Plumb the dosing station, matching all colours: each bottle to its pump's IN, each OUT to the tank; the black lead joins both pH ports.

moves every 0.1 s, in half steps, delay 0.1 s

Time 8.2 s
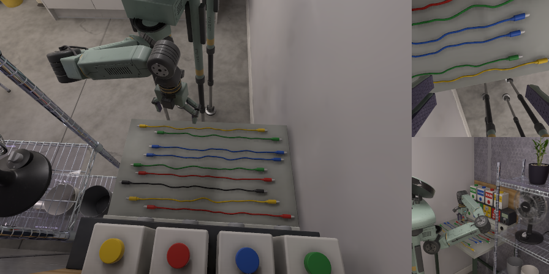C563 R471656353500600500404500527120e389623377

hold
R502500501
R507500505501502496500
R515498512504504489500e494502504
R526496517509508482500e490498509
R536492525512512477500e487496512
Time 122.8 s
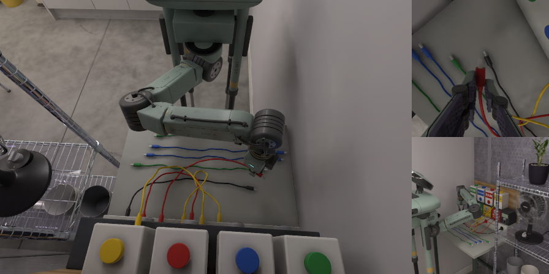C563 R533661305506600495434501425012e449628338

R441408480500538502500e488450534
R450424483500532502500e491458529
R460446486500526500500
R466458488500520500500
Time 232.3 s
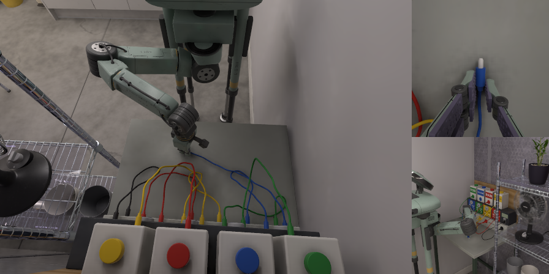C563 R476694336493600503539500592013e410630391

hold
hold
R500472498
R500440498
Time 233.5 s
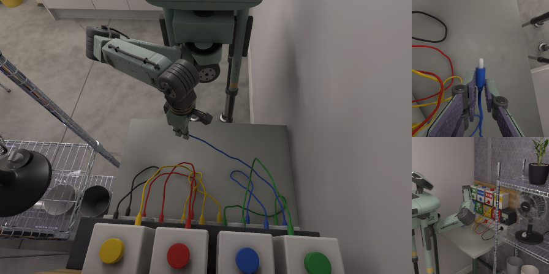C563 R479649333493600502533500594012e417615389

R527462469500460502500
R528470467500460502500
R536470458500454500500
R541468451500448500500
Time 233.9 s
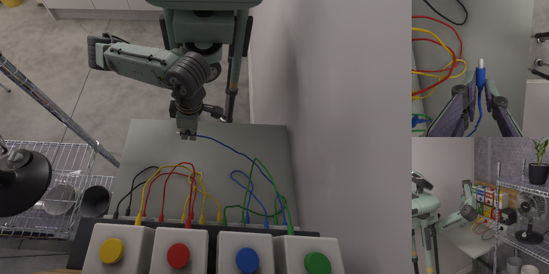C563 R485641326492600501504500600012e422613378

R537472456500454500500
R530480464498462500500
R534480462498460500500e532490464
R539476453498454498500e540484463
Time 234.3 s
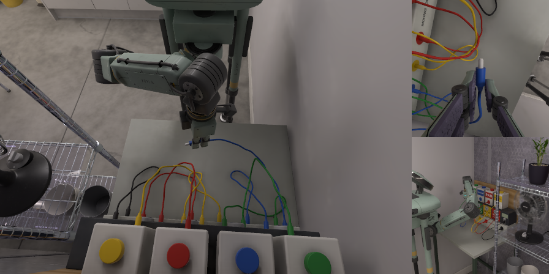C563 R493634316492600498468500595012e431612364

R545474449498450496500e542490459
R543478451495450494500e536502458
R538482458493456495500e530506462
R532486464494462497500e525508469
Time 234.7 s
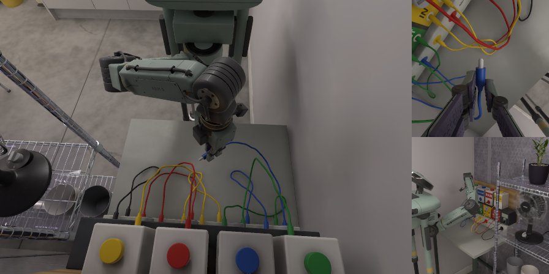C563 R502629305496600493437503577012e439612355

R538488458496458498500e534504466
R545488449498450500500e546500461
R543490451498454502500e547498467
R534494460496462502500e539498473
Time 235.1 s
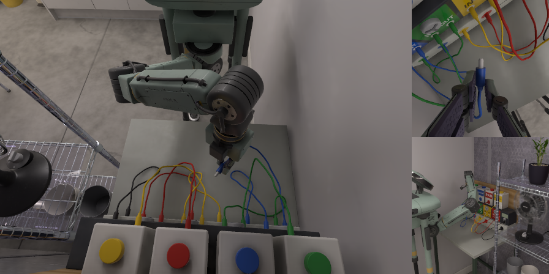C563 R511627296499600491415504552012e448612347

R529500456498460502500e537502474
R528506447500456502500e543504471
R523512439500452504500e545506471
R513516440501456506500e541508473
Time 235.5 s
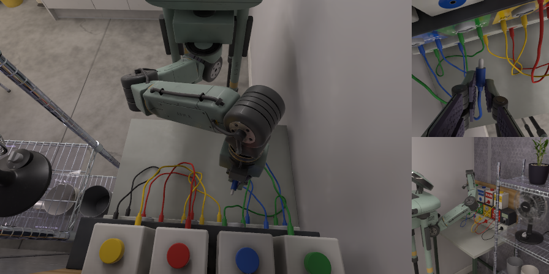C563 R516628286500600492404502527012e455612343

R504518447500466504500e530510479
R499520454500478502500e520512484
R495520454498488500500e517512486
R497518456e519510488
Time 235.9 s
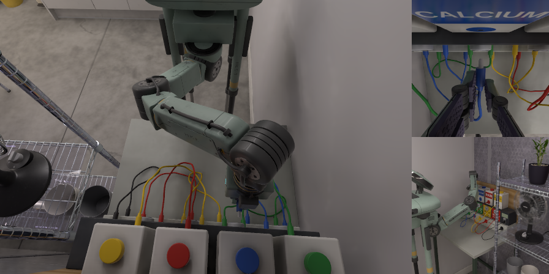C563 R517631275499600492400500505012e463614338

R499510472
R499504490
hold
hold
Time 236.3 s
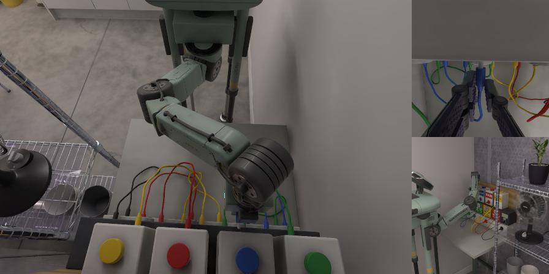C563 R517633270499600491400500504012e465616336

hold
R499500492502500500500
R498500482502498500500
R500500480
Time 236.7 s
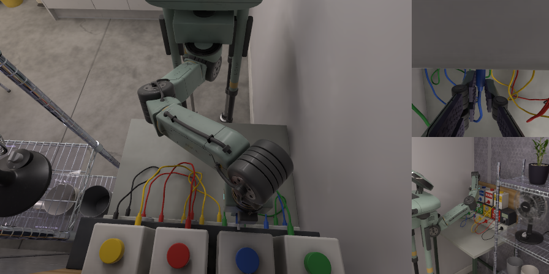C563 R516633269500600492400500504012e466616336

R500500484
R498498486498500500500
R498500484496500500500
R498502480494500501500
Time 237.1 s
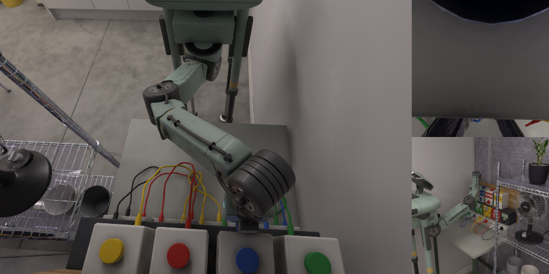C563 R516633266500600492400500503012e469616334

R495504474492502499500
R495504472
R494504468
R495504474494500501500
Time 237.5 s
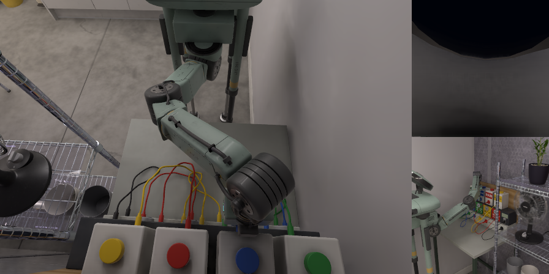C563 R516633264500600491400500503012e470616334

R496504478
R497502490496502500500
R500500502500502500500
R500500504
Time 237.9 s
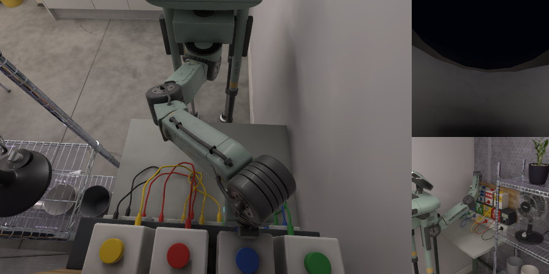C563 R516633264500600492400500503012e471616334

hold
hold
R500500500500500500500
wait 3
R500500502500500500510
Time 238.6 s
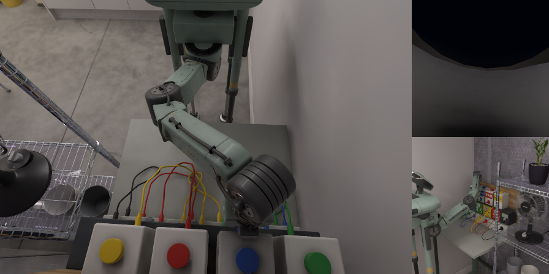C563 R516633264500600491400500503012e471616334

R500500502500500500509
hold
hold
R500498500
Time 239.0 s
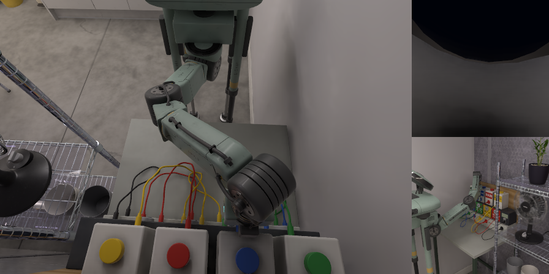C563 R516633264500600491400500503021e471616334

R500488518
R502474540502500500500e482482516
R504470570e459478529
R504474594498500498500e439484533
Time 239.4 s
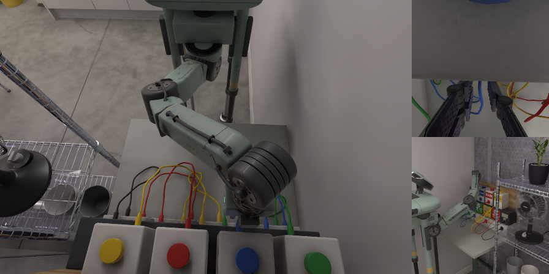C563 R517629272500600492400500503021e466613337

R505480602e434490538
R505484598498502498500
R505488578498502500500
R502494554498500502500
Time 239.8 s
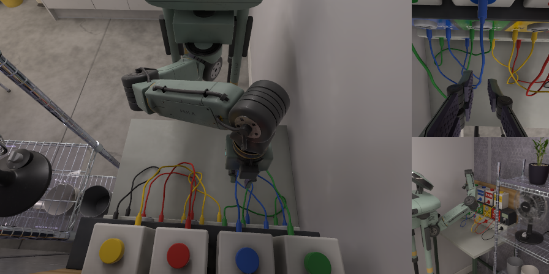C563 R518626291501599489400501504021e456611343

R502496556494500503500
R504496570490500501500
R504492590488500499500e460488539
R505492600488500499500e460484543
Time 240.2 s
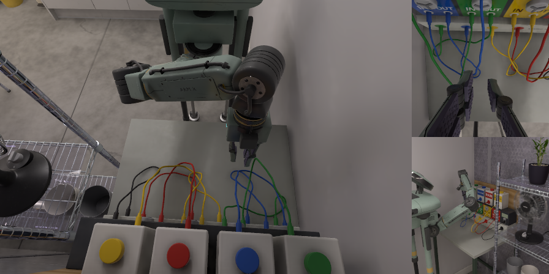C563 R518625304499598482400500504021e449611348

R506494588488500499500
R505496564492500501500
R502498534498500500500
R501500512
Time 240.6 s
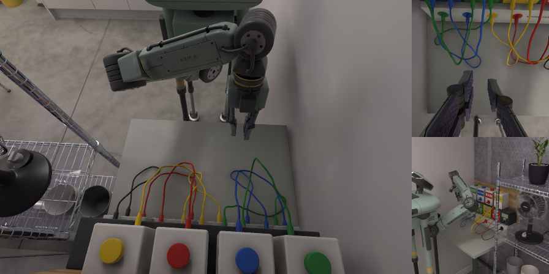C563 R519624321499597474400500504021e443608355

R500500502
hold
hold
hold
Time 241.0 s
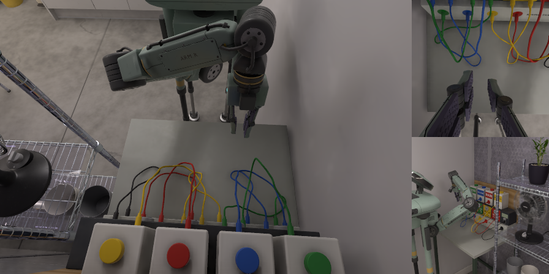C563 R519624321499597475400500504021e443608355

hold
hold
hold
hold
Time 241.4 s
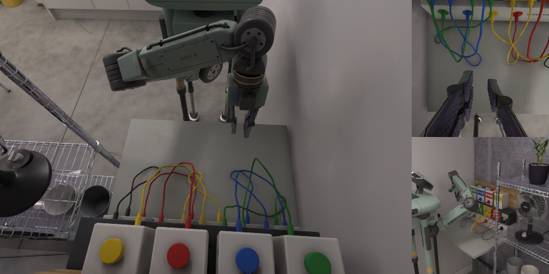C563 R519624321499597475400500504021e443608355

hold
hold
hold
hold
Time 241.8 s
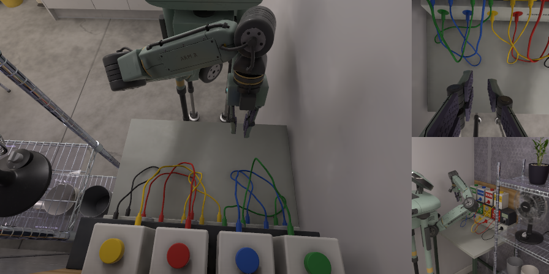C563 R519624321499597475400500504021e443608355

done
